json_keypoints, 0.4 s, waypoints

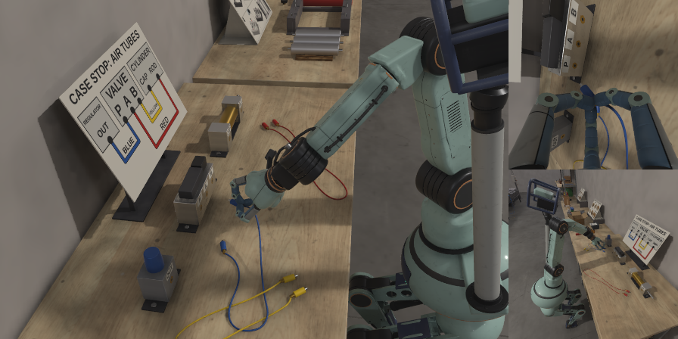R 465 154 96, 63 -22 -75, -69 28 -66, 2, tips 0 -6 130, 10 3 134, -10 2 133. Base. Camera 224 961 856, 19 -77 -61, -98 -19 -6
{"arm": {"points": [389.3, 180.2, 185.9, 472.5, 151.2, 103.6, 457.1, 157.5, 88.8], "thumb": [0.0, -6.4, 130.1], "index": [9.6, 3.4, 133.7], "middle": [-10.5, 2.0, 132.7]}, "base": [0.0, 0.0, 0.000]}

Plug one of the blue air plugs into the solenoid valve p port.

{"arm": {"points": [407.0, 124.3, 153.4, 497.2, 120.7, 73.8, 482.9, 118.2, 60.1], "thumb": [0.0, -0.9, 126.7], "index": [-5.9, -3.6, 121.7], "middle": [4.0, -2.6, 122.2]}, "base": [0.3, 0.1, 0.000]}
